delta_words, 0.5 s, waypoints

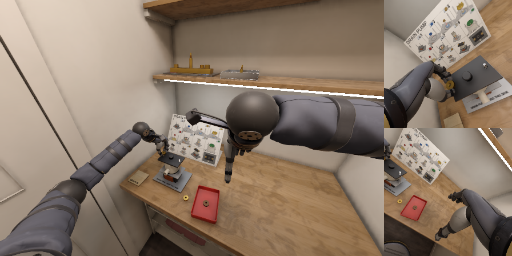R 114 271 283, 0 100 0, 38 0 93, 96, tips 15 -12 123, 21 106 124, 4 106 125, -13 107 122, -28 104 102. L -166 473 581, 0 100 -1, -45 -1 -90, 20, tips 15 -28 125, 24 -63 126, 7 -64 125, -10 -43 56, -22 -42 51. Base. Camera 653, 0 48 88, 100 0 0

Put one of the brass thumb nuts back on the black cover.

R right 0 tipaway 0t500500500 L right 1 down 2 tipaway 0 open 8t500505501i500497500m500496500r500500500l500500500 B500500500
